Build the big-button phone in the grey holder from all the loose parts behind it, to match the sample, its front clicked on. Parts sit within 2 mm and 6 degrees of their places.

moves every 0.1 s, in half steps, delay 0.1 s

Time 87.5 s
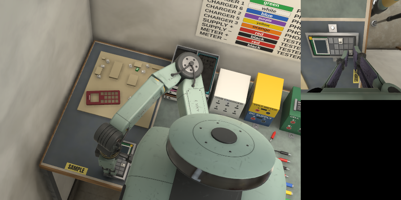C559 R486869399501600501473501404013e547811464

R516466565500526500500
R520474587500552500500
R522486595500574500500
R522496597502586501500
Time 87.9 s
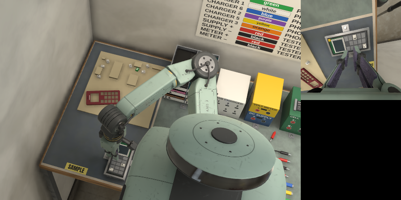C559 R489864413501600500448500415014e560809464

R522500597502588501500
R520500596502590501500
R521500594500588500500
R522500597500588500500
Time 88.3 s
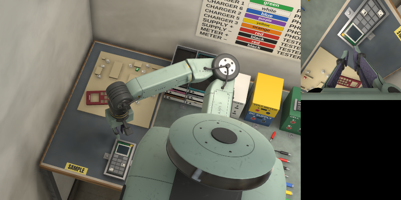C559 R493863433500600500407500464013e577807462

R522500597502588501500
R522500595503588499500
R522502597501586498500
R521506599502574501500
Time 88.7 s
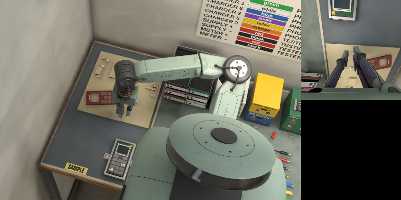C559 R497863454500600500404501528013e587804458

R522512597502560501500
R518520577502536501500
R512524551
R505520525
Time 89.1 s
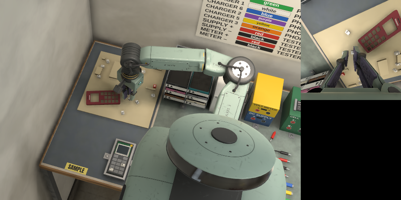C559 R501866472500600499421500561013e590804457

R502514510
hold
hold
hold
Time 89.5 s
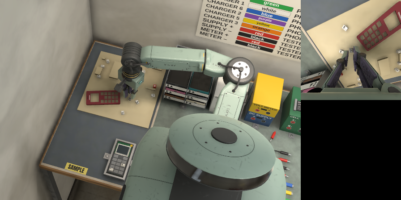C559 R501869474500600500420500560013e590806457

hold
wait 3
R500514500
R502526501
R502528501
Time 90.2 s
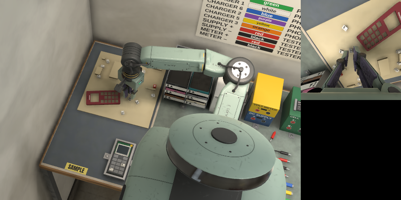C559 R501870474500600500420500560014e590806457

R500522500
R500512500
R500506500
hold
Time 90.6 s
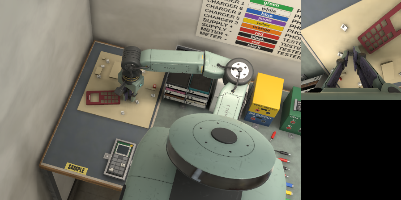C559 R501874474500600500420500560013e590808458

hold
R500500500500500500495
hold
hold
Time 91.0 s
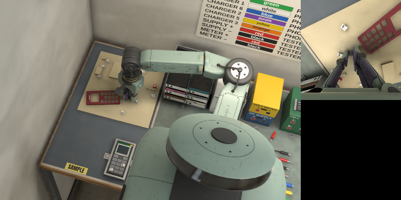C559 R501875474500600500420500560011e590808458

hold
hold
R500500500500500500497
R500500500500500500507
hold
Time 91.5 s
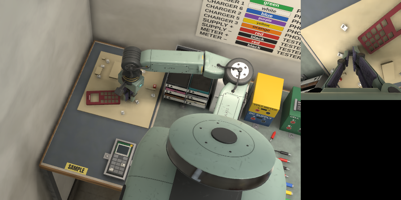C559 R501875474500600500420500560009e590808458

hold
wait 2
R500488500
R499476497
R495460479500504500500
